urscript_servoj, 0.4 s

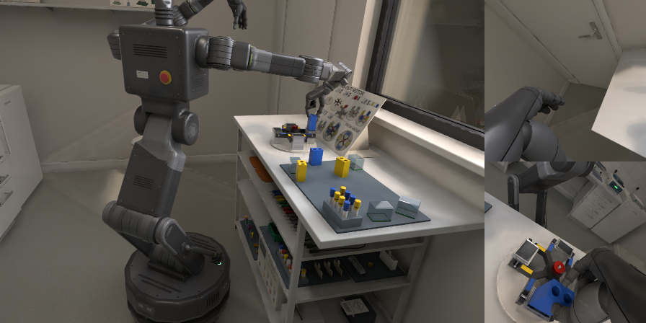R joints 75 58 -78 46 -65 108 52, 422 -490 980, -1 2 -100, -46 89 2, 13, tips 15 27 124, 16 66 125, 7 45 63, -10 42 56, -22 42 51. L joints 106 -4 -57 68 55 -111 59, 500 -70 1339, 0 0 -100, -100 0 0, 96, tips 15 12 123, 21 -106 124, 4 -106 125, -13 -107 122, -28 -104 102. Torso joints 378. Base. Camera -1015 -754 1367, 84 36 -41, 41 -91 4
servoj([1.3017, 1.0138, -1.3624, 0.8026, -1.1400, 1.8780, 0.9163]) # right
rq_move(220) # right
set_thumb([0.015, 0.027, 0.124]) # right
set_index([0.016, 0.066, 0.125]) # right
set_middle([0.007, 0.045, 0.063]) # right
set_ring([-0.010, 0.042, 0.056]) # right
set_little([-0.022, 0.042, 0.051]) # right
servoj([1.8488, -0.0619, -0.9910, 1.1899, 0.9648, -1.9320, 1.0274]) # left
rq_move(0) # left
set_thumb([0.015, 0.012, 0.123]) # left
set_index([0.021, -0.106, 0.124]) # left
set_middle([0.004, -0.106, 0.125]) # left
set_ring([-0.013, -0.107, 0.122]) # left
set_little([-0.028, -0.104, 0.102]) # left
set_torso([0.378])
set_base([0.000, 0.000, 0.0000])

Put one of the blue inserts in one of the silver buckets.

servoj([1.2314, 0.9747, -1.3662, 0.7333, -1.1384, 1.8217, 0.8497]) # right
rq_move(255) # right
set_thumb([0.016, 0.037, 0.122]) # right
set_index([0.016, 0.055, 0.123]) # right
set_ring([-0.010, 0.042, 0.057]) # right
set_little([-0.021, 0.041, 0.052]) # right
set_base([0.000, 0.000, 0.0003])
